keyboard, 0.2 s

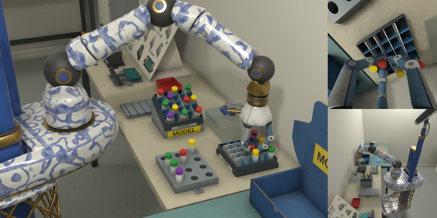R 248 753 1171, -2 100 1, 65 1 76, 28, tips 0 -22 147, 19 11 147, -19 11 147. Base. Camera 818, -1 47 88, 100 2 0

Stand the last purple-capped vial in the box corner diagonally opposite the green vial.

> r6
